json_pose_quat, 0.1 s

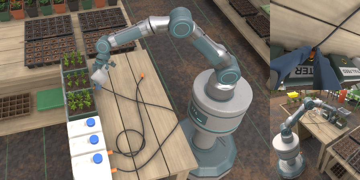R 653 -302 908, 32 15 -94, 23 95 23, 12. Base. Camera 966 598 1973, -34 -56 -76, -86 52 0
{"arm": {"position": [0.653, -0.302, 0.908], "rotation": [0.151, 0.131, 0.975, 0.095], "gripper": 0.012}, "base": [0.000, 0.000, 0.000]}

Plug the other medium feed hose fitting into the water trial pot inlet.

{"arm": {"position": [0.660, -0.304, 0.908], "rotation": [0.153, 0.131, 0.975, 0.095], "gripper": 0.000}}
